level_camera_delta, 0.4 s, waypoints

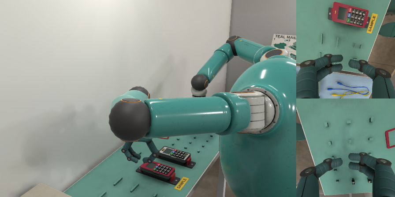R 208 704 1279, -1 100 -1, -83 0 56, 12, tips 0 -15 130, 12 14 131, -12 14 131. L -38 615 911, 1 100 0, 92 -1 -38, 12, tips 0 15 130, 12 -14 130, -12 -14 130. Base. Camera 1555, -1 39 92, 100 2 0

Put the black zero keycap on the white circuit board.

R542515598501496500499t500500499i500500500m500500500 L500500500500500500499t500501500i500499500m500501500
